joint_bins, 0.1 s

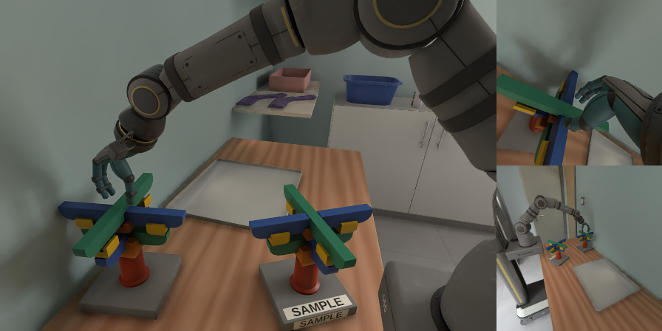R joints 19 37 17 80 -22 29 17, 635 -65 221, -1 1 -100, 99 -17 -1, 41, tips 13 12 104, 18 66 105, 4 66 105. Torso joints 545. Base. Camera 294 309 492, 24 -88 -42, -96 -27 2

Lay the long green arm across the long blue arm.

106 133 106 121 120 143 171 129 128 128 128 128 128 128 128 128 128 128 128 128 128
